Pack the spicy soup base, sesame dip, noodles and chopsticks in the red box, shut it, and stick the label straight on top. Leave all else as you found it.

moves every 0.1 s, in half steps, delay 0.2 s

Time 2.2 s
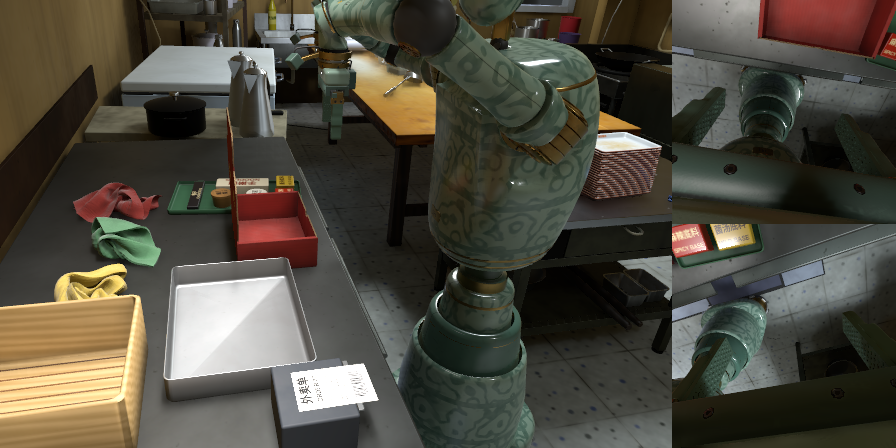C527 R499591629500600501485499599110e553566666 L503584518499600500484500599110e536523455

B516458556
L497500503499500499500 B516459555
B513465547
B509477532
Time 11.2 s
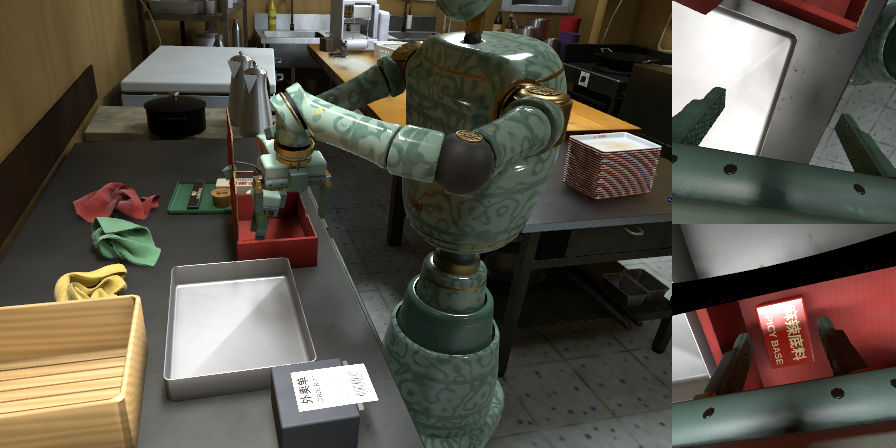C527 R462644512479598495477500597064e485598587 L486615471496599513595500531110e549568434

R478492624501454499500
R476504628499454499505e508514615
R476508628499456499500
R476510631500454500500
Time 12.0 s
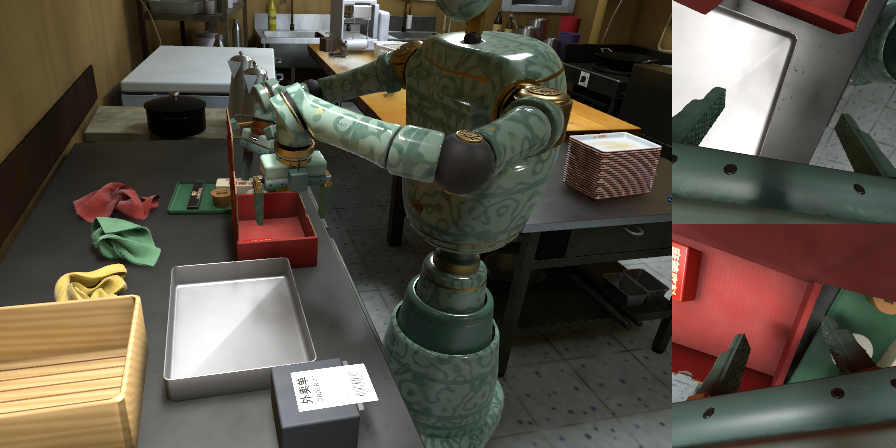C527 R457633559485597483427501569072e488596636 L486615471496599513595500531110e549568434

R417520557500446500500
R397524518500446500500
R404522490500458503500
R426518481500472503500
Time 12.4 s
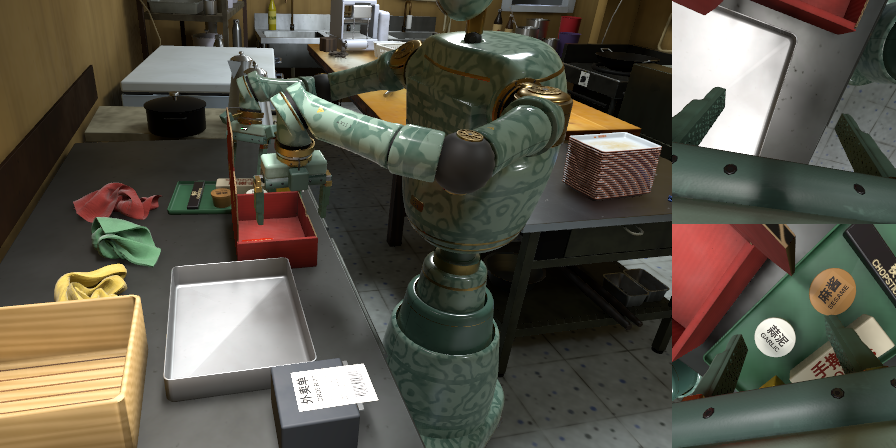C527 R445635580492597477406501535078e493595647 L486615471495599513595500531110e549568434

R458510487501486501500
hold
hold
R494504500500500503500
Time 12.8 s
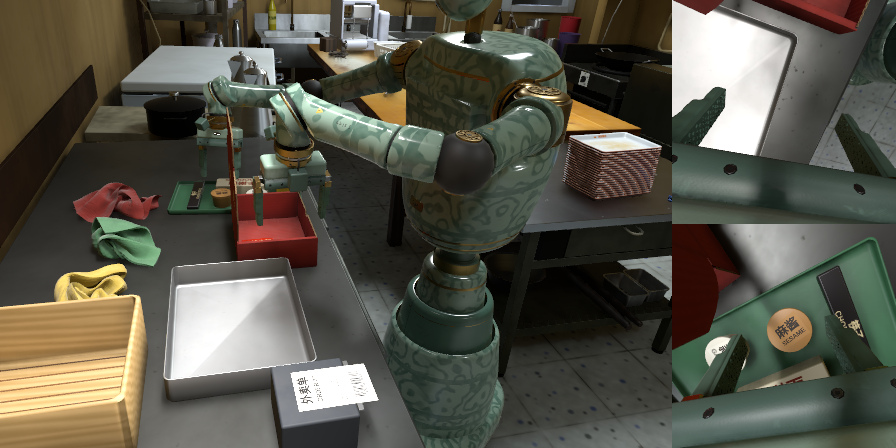C527 R430638578498597475401501513078e487597633 L486615471496599513595500531110e549568434

hold
hold
hold
hold
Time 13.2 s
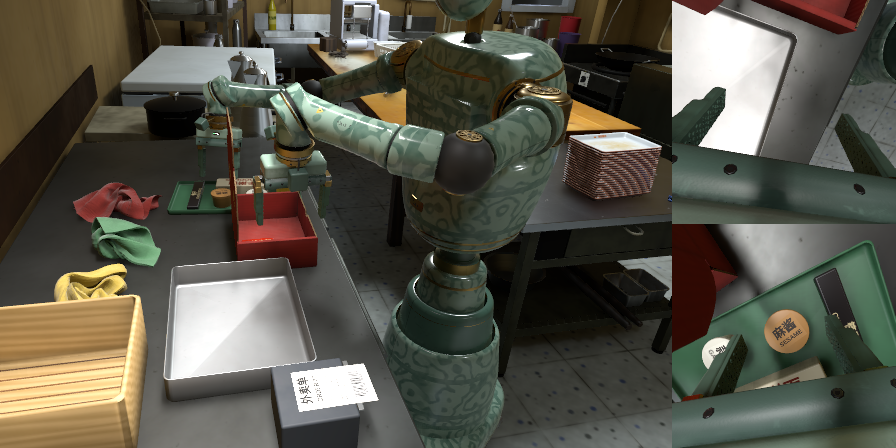C527 R430638577497597476401500513078e487597633 L486615471496599513595500531110e549568434

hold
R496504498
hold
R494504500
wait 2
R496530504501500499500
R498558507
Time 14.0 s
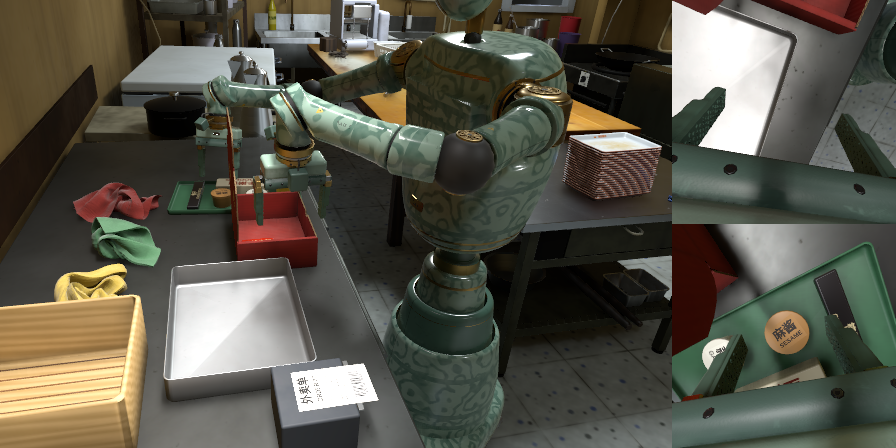C527 R430638577497597476401500513078e487597633 L486615471496599513595500531110e549568434

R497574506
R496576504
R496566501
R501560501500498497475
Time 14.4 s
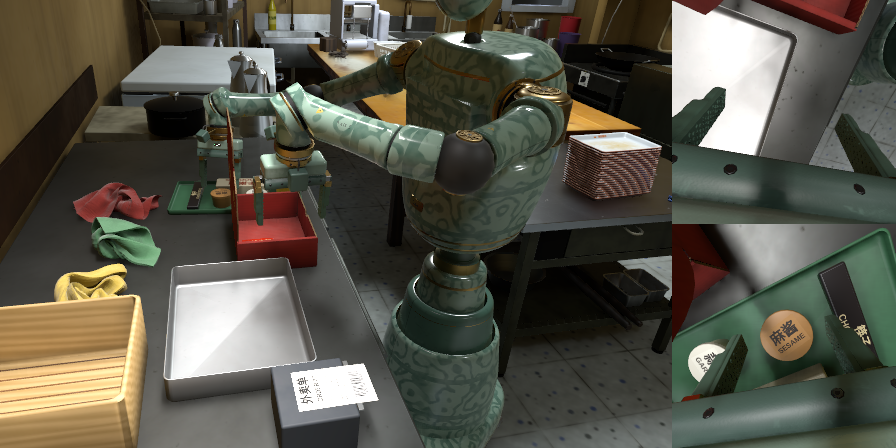C527 R430648578497597476401500513078e489601632 L486615471496599513595500531110e549568434

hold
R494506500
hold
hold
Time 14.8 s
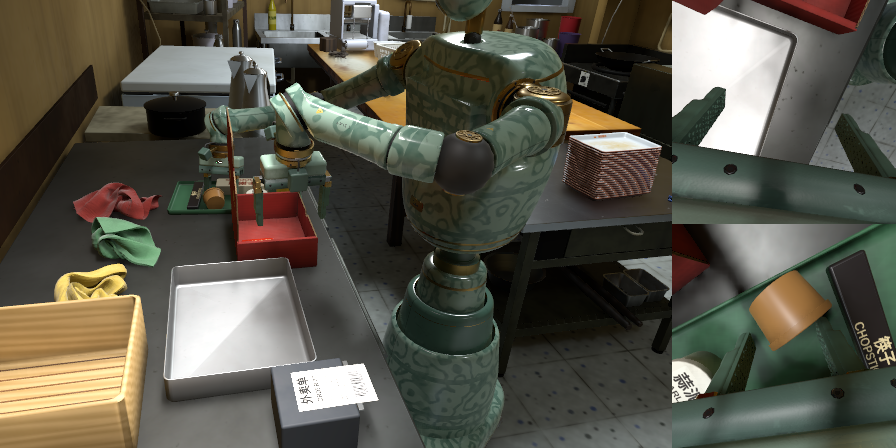C527 R430658578497597476401500512054e490605631 L486615471496599513595500531110e549568434

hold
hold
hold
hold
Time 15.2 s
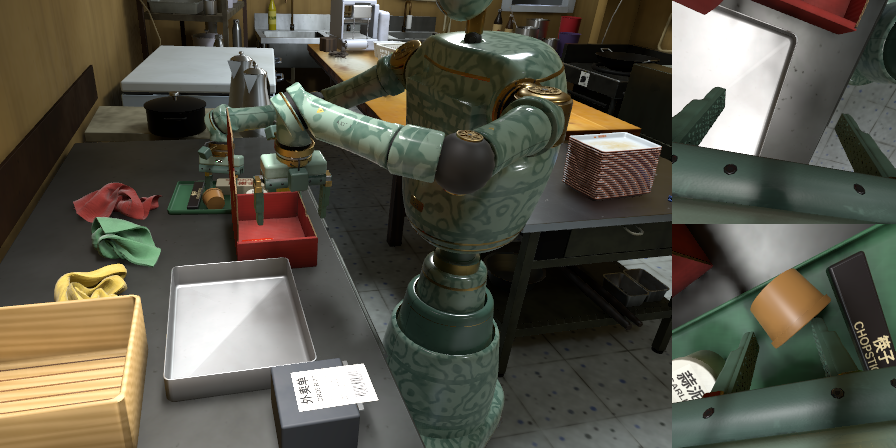C527 R430657578498597476401500512054e490604631 L486615471496599513595500531110e549568434

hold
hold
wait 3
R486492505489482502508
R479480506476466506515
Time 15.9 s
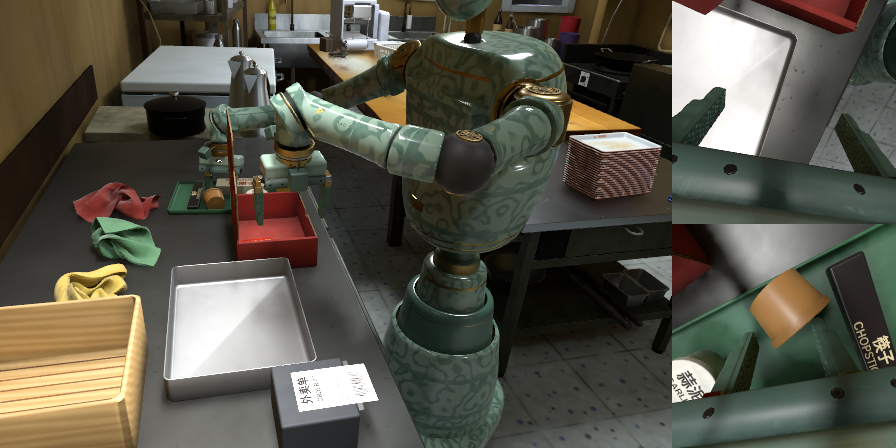C527 R430657578498597476401500512054e490604631 L486615471496599513595500531110e549568434

R479478506471460507500
R480482505471458507504
R482486498473458509500
R485490492473460509503
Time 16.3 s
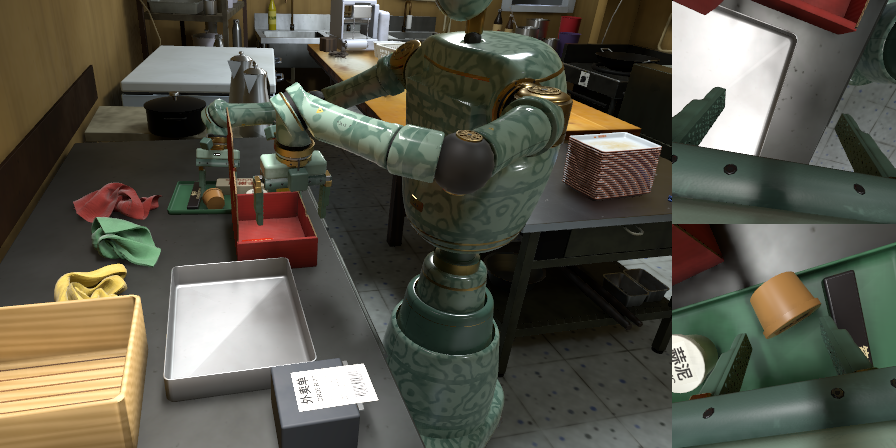C527 R428653579500593462400497491069e490604632 L486615471496599513595500531110e549568434

R486494491474462507500
R486502491479468506500
R489516485489482502500
R494528481
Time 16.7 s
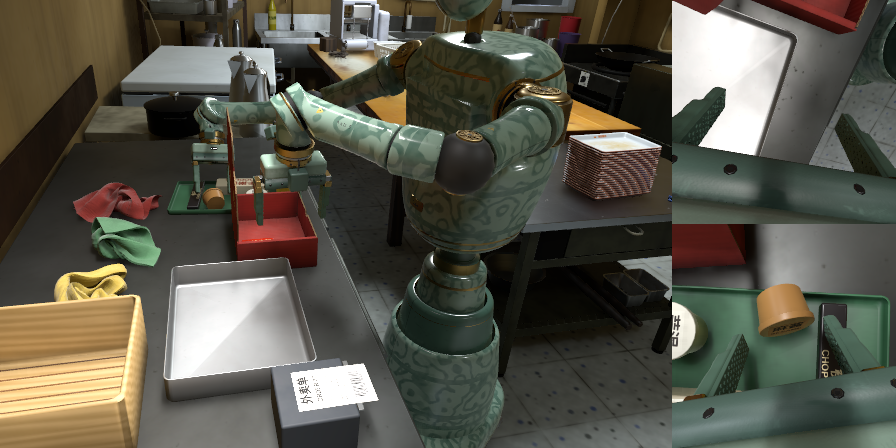C527 R426649578509583445408486463076e488603627 L486615471496599513595500531110e549568434

R495530483
R495526488501500501478
R492518494
R492508500
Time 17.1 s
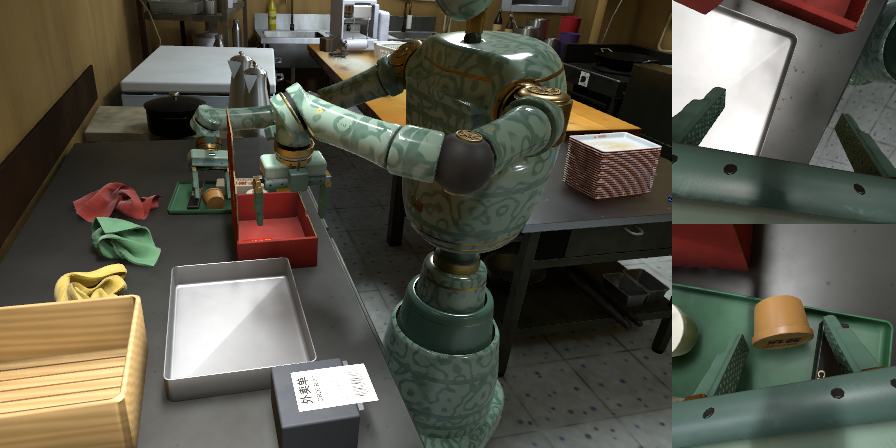C527 R426653574513580442411483457076e486603621 L486615471496599513595500531110e549568434

hold
hold
R491506502500500500497
hold
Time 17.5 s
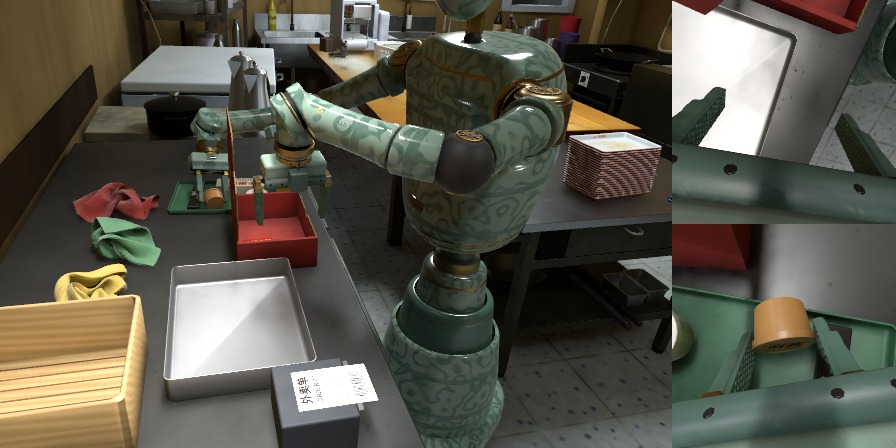C527 R426654573512581442412482457056e487603621 L486615471496599513595500531110e549568434

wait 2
R493484507
R495460513
R506442519505496506500
R520438525509490513500
R534452528517482522500
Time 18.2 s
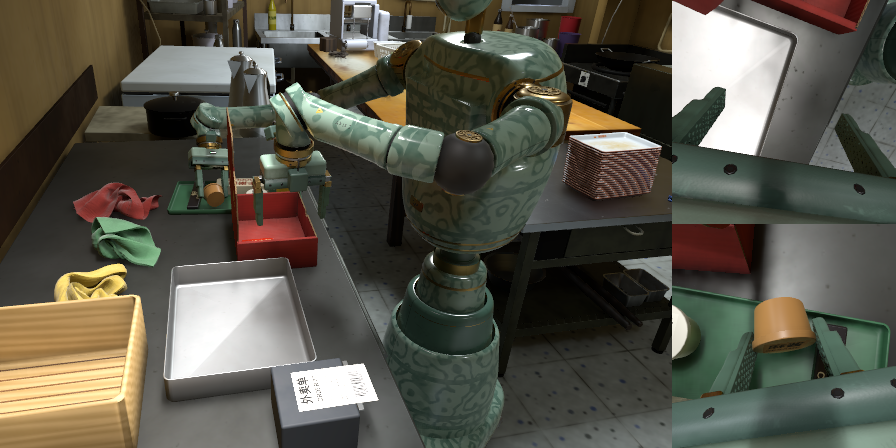C527 R426649574512581442412482457056e487603624 L486615471496599513595500531110e549568434

R543468526524478529500
R550478522527476535500
R553482516527474535500
R554486505527474535500
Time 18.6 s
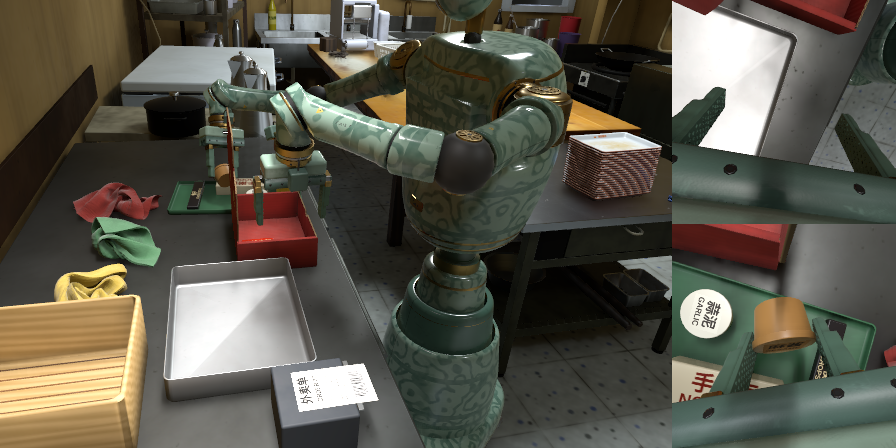C527 R434638579504589455421475444056e492602639 L486615471496599513595500531110e549568434

R553488490527474535500
R554488473527474535500
R551490458528476534500
R546492450528476534500e476512457
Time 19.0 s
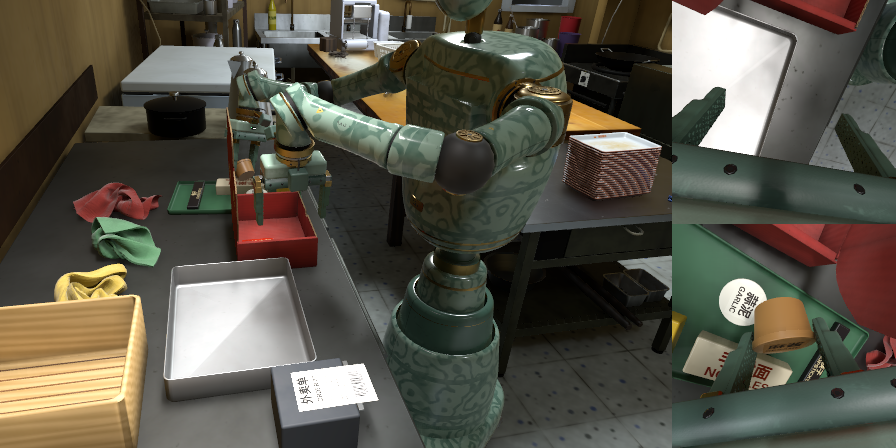C527 R446634580485595474441470425056e498600649 L486615471496599513595500531110e549568434

R538492444527474535500e470518438
R527494432527474535500
R519496423525476534500
R508500411525476534500
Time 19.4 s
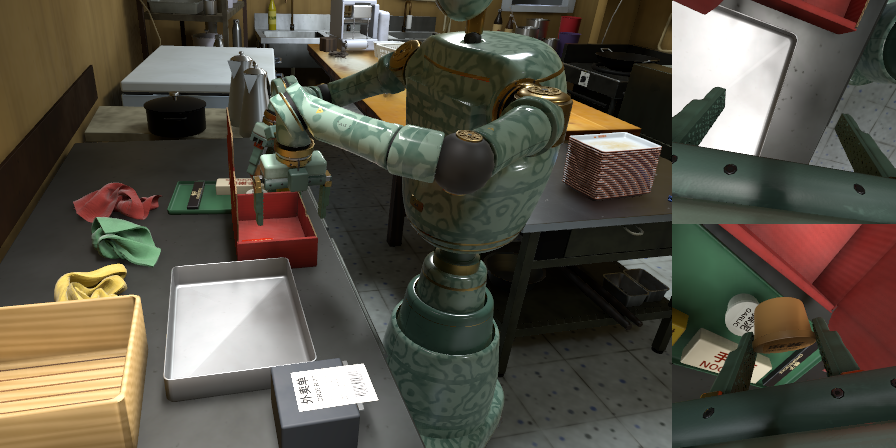C527 R457631569463592490465476410056e495602643 L486615471496599513595500531110e549568434

R498504407525476534500
R490518415524478532500
R480534431522482526500
R473548459513488518500
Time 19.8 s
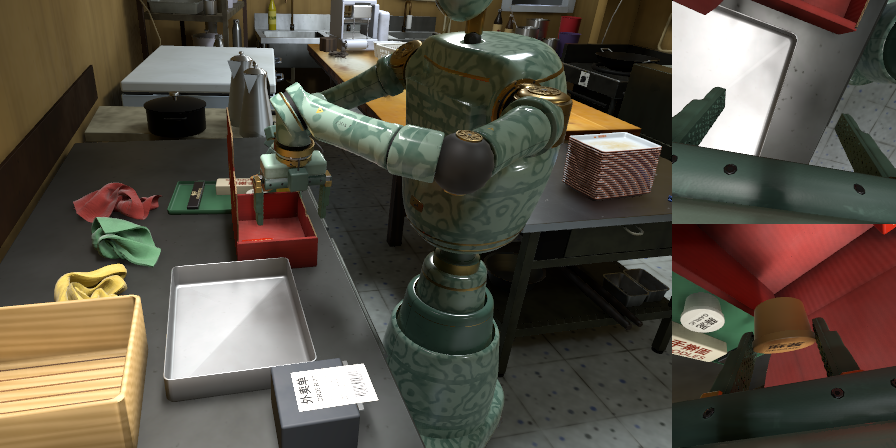C527 R460630550441581499487489401056e488606622 L486615471496599513595500531110e549568434

R471554483505494509500
R479538498501496501500
R489518502
hold
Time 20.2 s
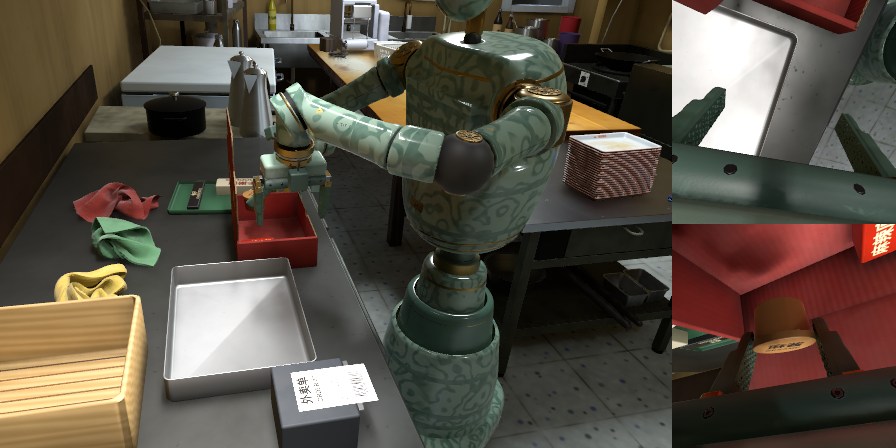C527 R456638540429571502497499400056e488607612 L486615471496599513595500531110e549568434

hold
hold
hold
R497508503
hold
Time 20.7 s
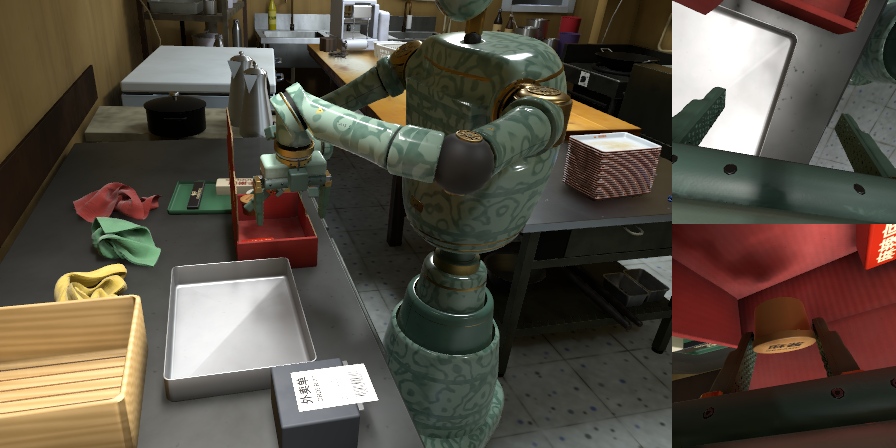C527 R455639540430571501498499400056e487607612 L486615471496599513595500531110e549568434

hold
hold
R493534507
R491562511
R493566510
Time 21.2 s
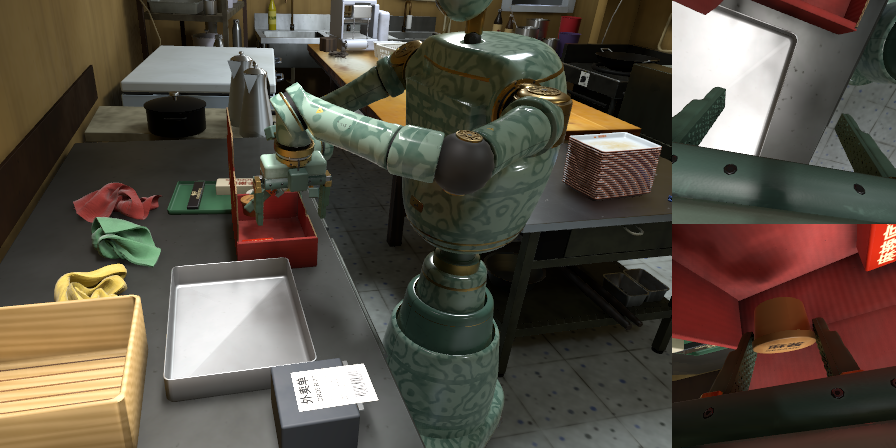C527 R455640540430571501498499400056e488607613 L486615471496599513595500531110e549568434

R494556505500500500500
R497536503
R499518501500500500514
R496510501
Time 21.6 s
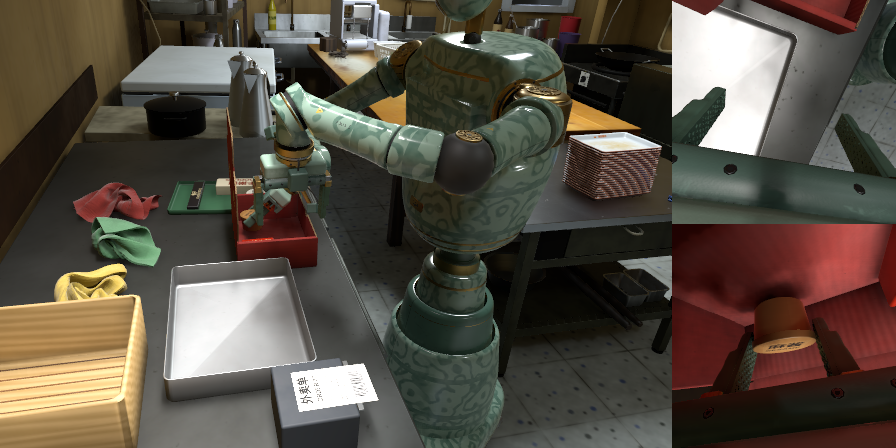C527 R454652541430571501498500400056e489610614 L486615471496599513595500531110e549568434

hold
hold
hold
hold
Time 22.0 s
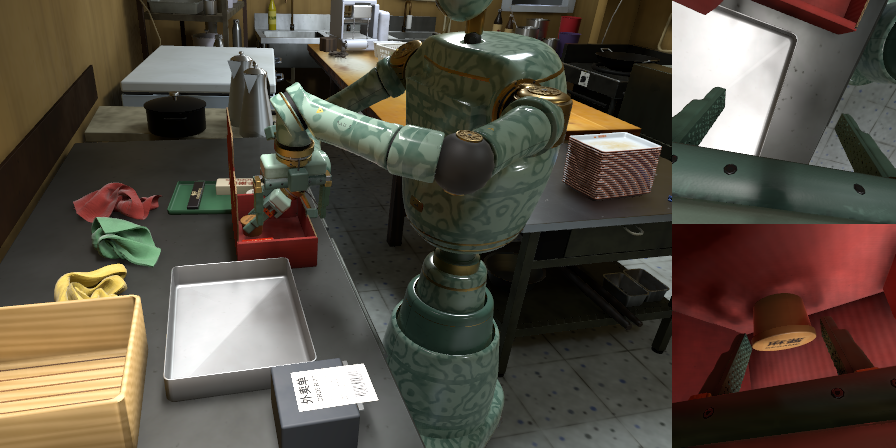C527 R454654541430571501498500400070e490610614 L486615471496599513595500531110e549568434

hold
hold
R499504501
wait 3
R500474503
R508442506
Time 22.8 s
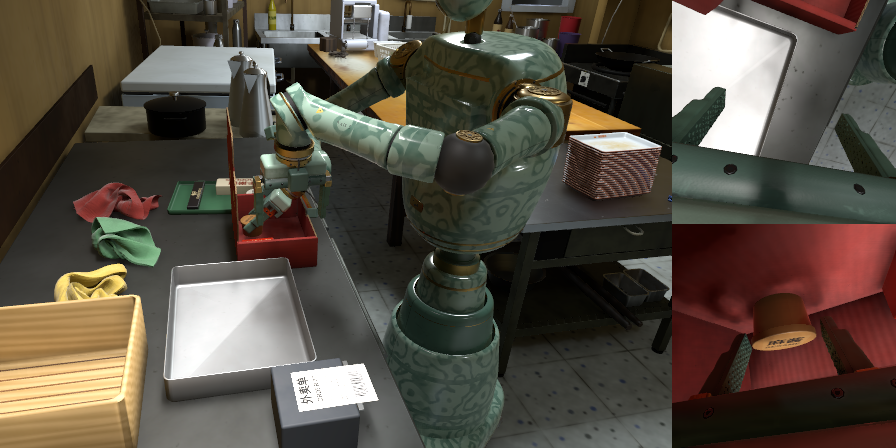C527 R454653541430571501498500400070e490610614 L486615471496599513595500531110e549568434

R516414512
R519402526502500496504
R510432567502498479500
R500476606502494463500
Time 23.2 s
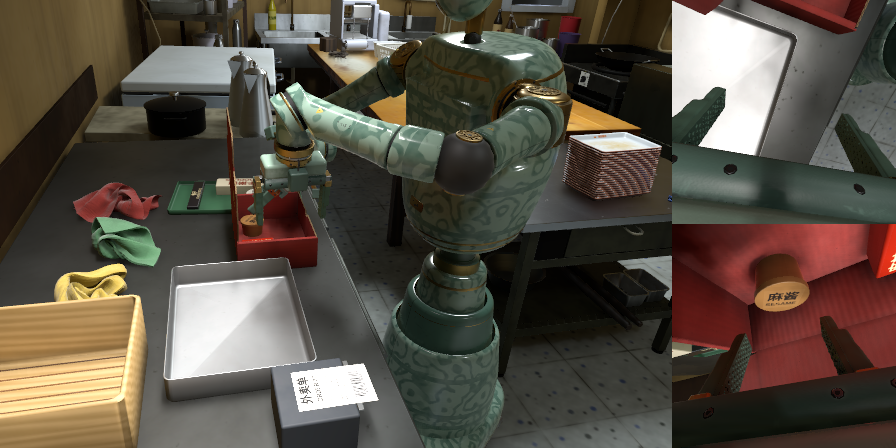C527 R458638543430571501498499400070e489609615 L486615471496599513595500531110e549568434

R487504625503494456500
R476518631505494452500
R461522626504492451500
R450524620503492453503
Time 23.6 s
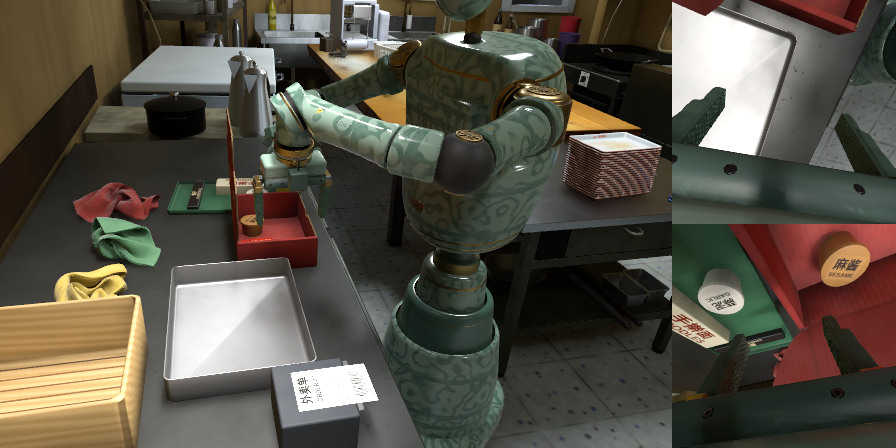C527 R458631565451587500503501400074e490603633 L486615471496599513595500531110e549568434

R438524613503494453500
R436524602503494456500
R443518585503494465500
R456514565501496475500
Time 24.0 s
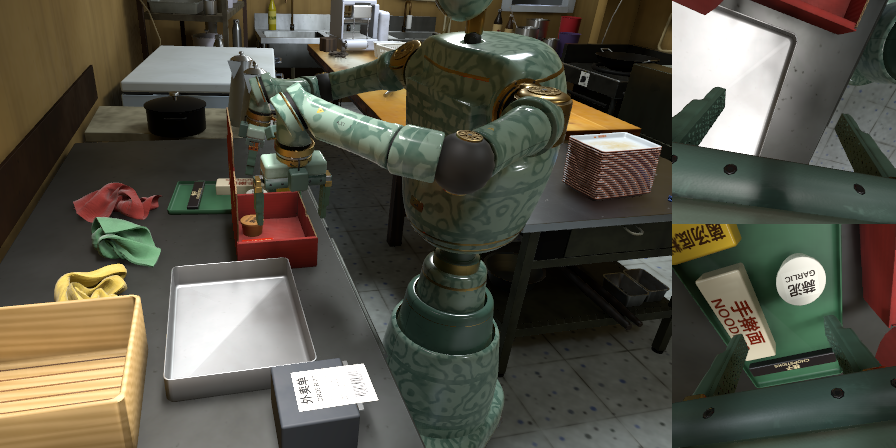C527 R448635590484599500508501400077e495595650 L486615471495599513595500531110e549568434

R473510536501498486500
hold
hold
hold
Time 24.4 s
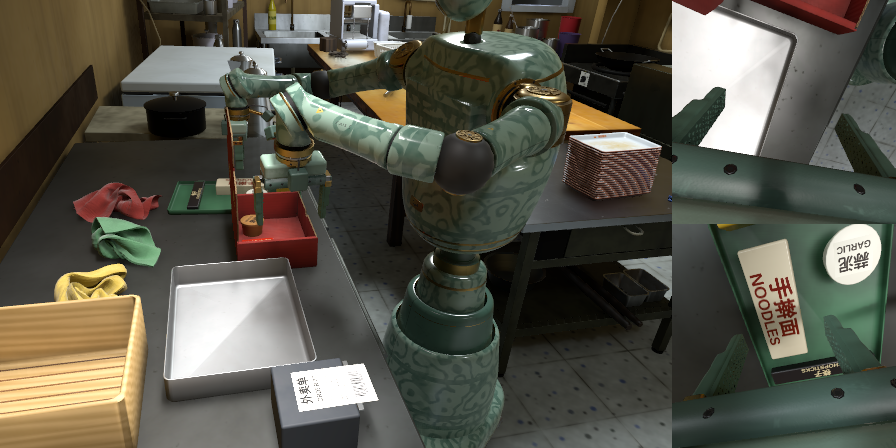C527 R441637602501600499511499401077e493592649 L486615471496599513595500531110e549568434

hold
hold
R496506501
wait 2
R500530506
R505556509
